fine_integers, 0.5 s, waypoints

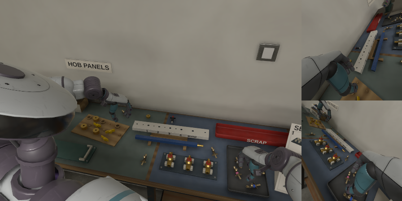R 689 -323 98, 3 12 -99, 70 70 11, 28, tips 21 24 153, 22 91 155, 9 54 93. L 659 328 122, 0 0 -100, -95 32 0, 43, tips 21 -27 153, 34 -90 155, 9 -90 155. Base. Camera -62 -386 954, 66 47 -59, 56 -83 -3
68879,-32289,9783,-11840,-28826,-1931,2803,2108,2449,15344,2172,9146,15464,878,5439,9274,65885,32771,12228,-18321,25492,-57,4296,2136,-2660,15287,3373,-8995,15454,867,-8996,15484,0,0,0

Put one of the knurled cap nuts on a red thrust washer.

68877,-32322,9790,-11840,-28824,-1918,2747,2120,2534,15296,2157,9078,15458,875,5456,9283,64953,51155,10624,-20837,23401,-102,4367,2151,-2597,15286,3377,-8975,15457,866,-8995,15493,1,1,2
